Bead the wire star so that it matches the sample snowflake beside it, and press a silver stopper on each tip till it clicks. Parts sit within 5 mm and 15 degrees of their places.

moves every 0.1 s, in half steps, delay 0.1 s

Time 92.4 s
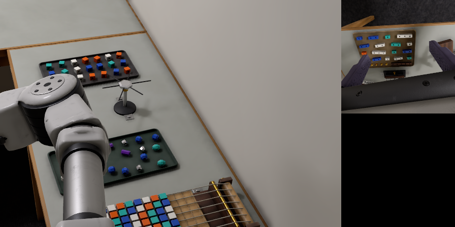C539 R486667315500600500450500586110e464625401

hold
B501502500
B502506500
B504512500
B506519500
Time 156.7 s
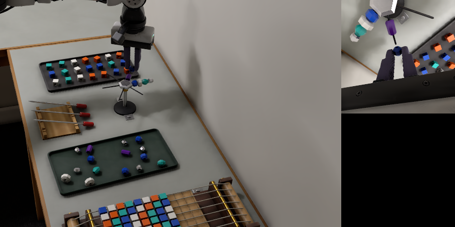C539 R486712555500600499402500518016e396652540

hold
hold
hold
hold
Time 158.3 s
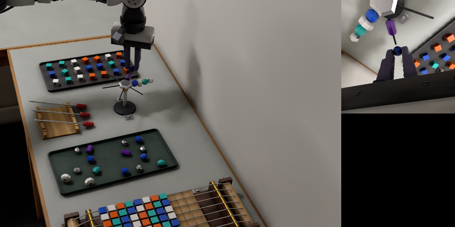C539 R486712555500600499402501518016e396652540

R499500494
R498500490
R498498488
R497498484
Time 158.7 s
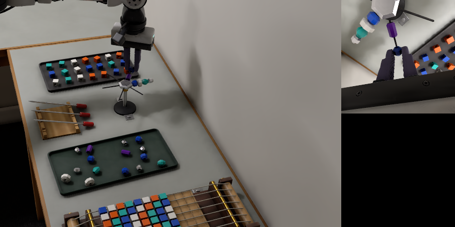C539 R485712553500600500401500517016e396651540

R497500480
R496500478
R496500478500500500510
R498500486500500500507
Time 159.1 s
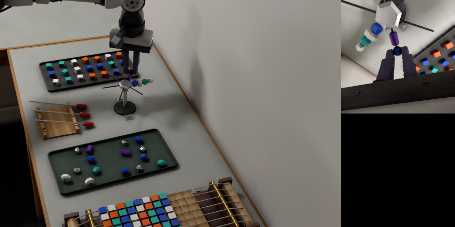C539 R485712549500600500401500517016e395651541

R499500494
hold
hold
hold
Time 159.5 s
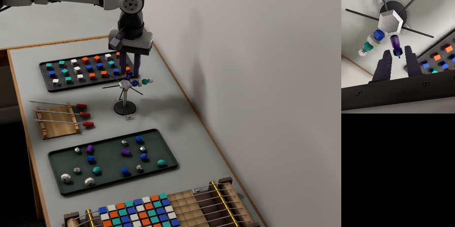C539 R484711547500600500401500517024e394651541

hold
hold
hold
hold
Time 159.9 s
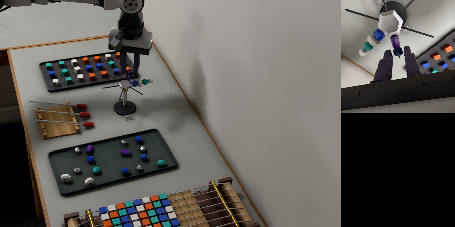C539 R484711548500600500401500517023e394651541

R500484500
R501470496
R504470475500498500500
R508480450500496500496
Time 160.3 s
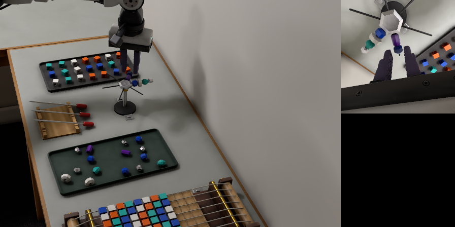C539 R484708547500600500401500517023e394649541

R514490423500492500500e510500496
R516498402500490500500e519504495
R519500392500488500500
R516502390500488500500
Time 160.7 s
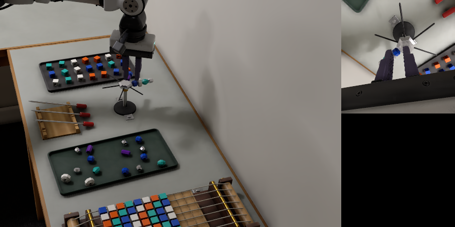C539 R487705532500600500401500512019e397649540

R517510392498488500500
R519514393498486500500
R517526396500486500500
R516536398500486500500
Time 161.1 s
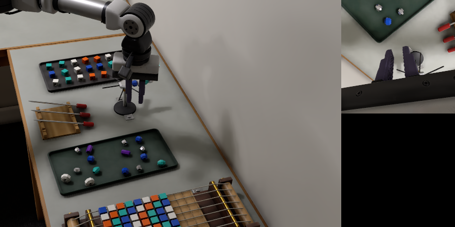C539 R491708505500600500400500500019e407649536

R516544402498488500500
R515550406498488500500
R513548417500490498500
R511546431500492498500
